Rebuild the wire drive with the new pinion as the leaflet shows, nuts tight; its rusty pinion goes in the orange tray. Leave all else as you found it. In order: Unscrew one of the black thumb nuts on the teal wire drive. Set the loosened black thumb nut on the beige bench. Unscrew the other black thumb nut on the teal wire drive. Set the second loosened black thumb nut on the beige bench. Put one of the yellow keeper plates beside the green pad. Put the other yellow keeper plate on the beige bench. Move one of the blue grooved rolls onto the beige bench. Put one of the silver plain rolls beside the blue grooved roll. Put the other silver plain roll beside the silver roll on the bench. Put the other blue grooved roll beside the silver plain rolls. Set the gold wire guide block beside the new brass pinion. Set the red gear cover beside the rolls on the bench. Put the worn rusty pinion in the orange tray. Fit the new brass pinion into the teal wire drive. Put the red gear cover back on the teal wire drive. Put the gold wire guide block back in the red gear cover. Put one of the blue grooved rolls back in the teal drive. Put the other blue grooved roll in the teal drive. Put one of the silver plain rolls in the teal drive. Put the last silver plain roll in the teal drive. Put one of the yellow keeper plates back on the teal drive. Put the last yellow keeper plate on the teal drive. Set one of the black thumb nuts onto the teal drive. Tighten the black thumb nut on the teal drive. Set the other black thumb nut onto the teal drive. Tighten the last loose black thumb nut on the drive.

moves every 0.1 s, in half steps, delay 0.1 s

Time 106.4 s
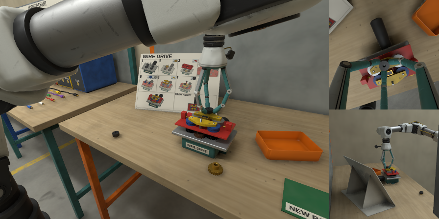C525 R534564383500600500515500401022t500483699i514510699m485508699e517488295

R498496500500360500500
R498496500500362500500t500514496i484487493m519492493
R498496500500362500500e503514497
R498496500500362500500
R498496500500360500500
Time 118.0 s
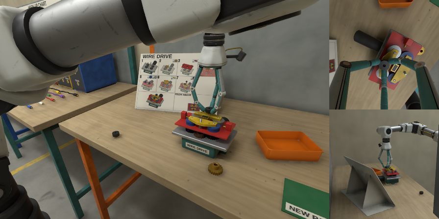C525 R534564383500600500446500416022t500483699i515509700m485509699e516487295

R498496500500364500500e502510499
R498496500500362500500
R498496500500384500500
R498496500500430500500
hold
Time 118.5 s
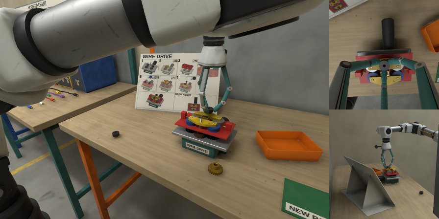C525 R534564383500600500542500409022t500483699i515509699m485509699e517488295

Rt500513496m518492493
hold
hold
R498496500500452500500e503514497
R498496500500404500500
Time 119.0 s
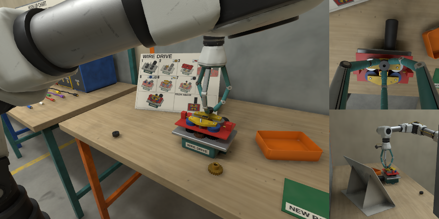C525 R534564383500600499549500413022t500483699i515509699m485509699e517488295

R498496500500372500500
R498496500500364500500
R498496500502362500500
R498496500502362500500e502512499
R498496500500362500500
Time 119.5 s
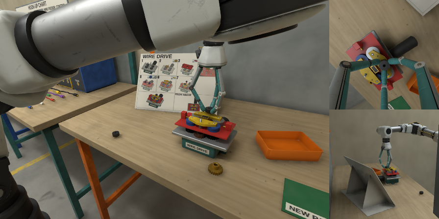C525 R534564383500600500600500494022t500483699i515509699m485509699e517490295

R498496500500362500500
R498496501500362500500e502508500
R498496501500372500500t500510497i487491495m513494496
R498496501500416500500t500503499i495497499m504498499
R496496501500474500500t500499500i500501500m499500500
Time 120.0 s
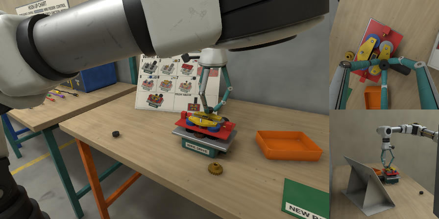C525 R534564383500600500556500583023t500482699i516508700m485509699e517491295

R496496499500544500500i501501500m499501500
R496496499500596498500t500499500i502501500m499502500e500502498
R496496499500626498500t500498500i502501500m498501500
R496498499500634500500t500497500i503502500m497501500
R498498500500636500500m498501500e500500500
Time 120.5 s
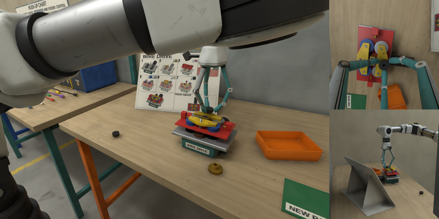C525 R534563383501600500589500545029t500479699i519510700m482511699e517491295

R498498500500636500500
R498496500500636500500t500499500m499500500
R496496499500636500500m499500500e499496498
R496496499500638498500
R496498499500638498500e500504498
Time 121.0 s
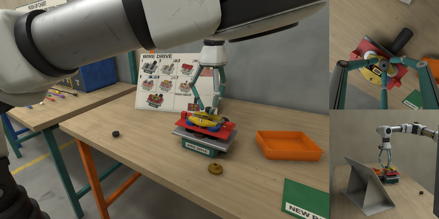C525 R534564383500600500582500443034t500477699i520511700m480511699e517489295

R496496499500636498500
R496498499500636500500
R498498500500636500500
R498498500500636500500m499500500e500500500
R498496500500636498500
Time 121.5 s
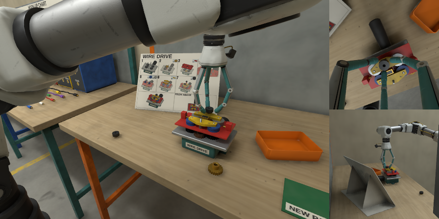C525 R534564383500600500489500401034t500477699i520511700m480512699e516488295

R496496499500636498500
R496496501500636500500
R496496501500636500500e500500500
R498498500500636500500
R499498498500638500500
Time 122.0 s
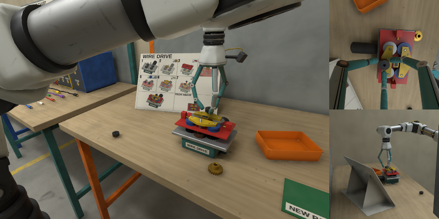C525 R534563383500600500407500463034t500477699i520511700m479512699e516486295

R496496499500638500500
R496496499500636500500e499494504
R496498501500636500500
R498498500500636498500t500502500i497499500m502499500
R498498500500636498500t500505500i495497500m504498500e498494500
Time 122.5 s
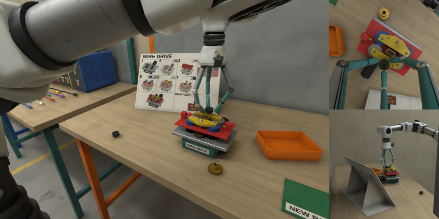C525 R534564383500600500423500564034t500477699i520511700m479512699e516484295

R496496499500628500500i495497500m504498500
R496498499500586500500t500505500i495497499m504498500
R498496500500532500500t500499500i499500499m504498500
R498496501500462500500t500501500i497500499m500499500
R498496500500408500500t500506498i491496497m506496498e505516497
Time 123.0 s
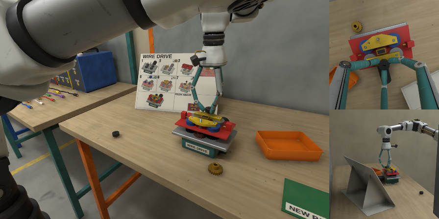C525 R534563383501600500479500598026t500480700i517509700m484509700e515482296

R496498499500374500500t500511496i485493495m512493495
R496498499500364500500t500511496i485490494m513494495
R498496500500362500500t500512496i485489494m515493494e504516499
R498496500500364500500t500513496i484487493m517492494
R498496500500364500500i483487493
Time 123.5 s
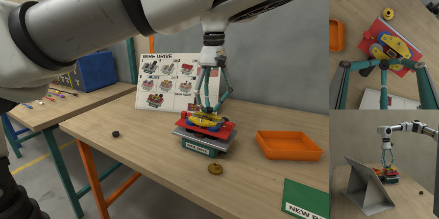C525 R534564383500600500407500537022t500483699i515509699m485508699e516485295

R496496499500362500500
R496496499500362500500e504512501
R496496499500362500500
R498496500500364498500
R498496500500362498500e502510499
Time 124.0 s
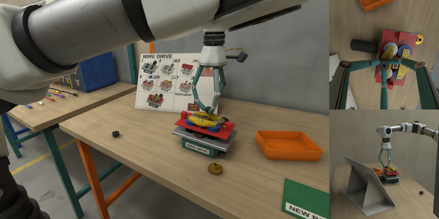C525 R534564383500600500423500436022t500483699i515509699m485508699e516487295

R498496500500362500500
R498496500500362500500e504518499
R498496500500364500500
R498496500500364500500i484486493m518492493
R498496500500362500500
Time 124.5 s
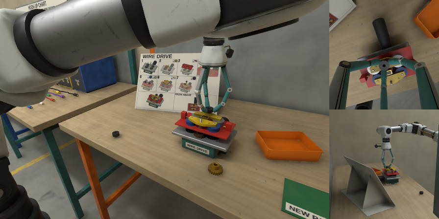C525 R534563383500600500521500402022t500483699i515509699m484508699e517489295

R498496500500362500500
R498496500500362500500e502510499
R498496500500364500500
R498496500500364500500
R498496501500362500500m517493494e503514497
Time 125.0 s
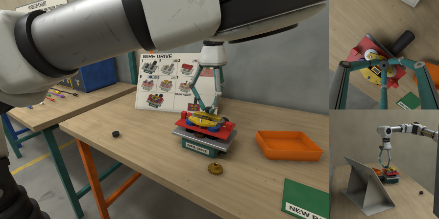C525 R534563383500600500596499472022t500482699i515508699m485508699e517489295

R496496501500362500500
R496496501500370500500
R496496499500410500500
hold
Rt500509498i488490495m512496496
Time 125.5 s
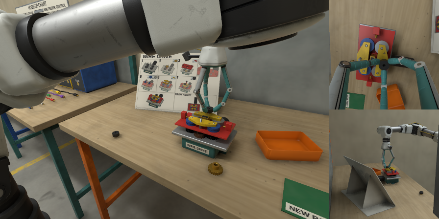C525 R534563383501600500580499559022t500482699i515508699m485508699e517491295

hold
hold
hold
R496496501500452500500
R496496501500412500500t500507498i491493496m508496497
R496496501500424500500t500502499i497498499m503499499e502512499
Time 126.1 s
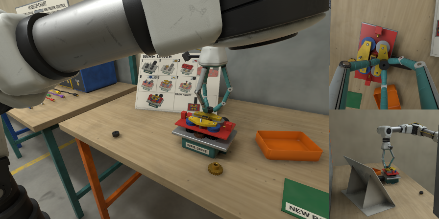C525 R534563383500600500574500567022t500482699i516508699m485509699e517491295

R496496499500476500500t500499500i501500500m500501500
R498496500500544500500t500499500i502500500m500501500
R498496500500596500500t500498500i502500500m499501500
R496496499500624500500t500498500i502501500m498501500
R496498499500634500500t500497500i502502500m497501500e500500500
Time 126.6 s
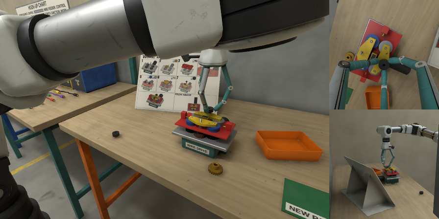C525 R534563383500600500571500570027t500480699i518509699m484510699e517491295

R496498499500636500500t500498500i502502500m498501500
R498498500500636500500m498501500
R498496500500636500500i501501500
R498496500500636498500e500500500
R496496499500638498500t500499500
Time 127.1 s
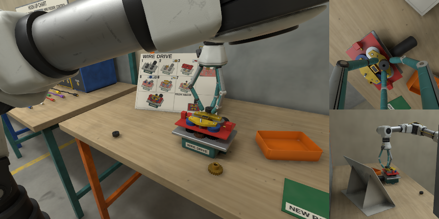C525 R534563383500600500596500472033t500477699i520511699m480511699e517489295

R496498499500638500500
R496496499500636500500e500500500
R496498499500636500500
R496498499500636500500
R498498500500636498500
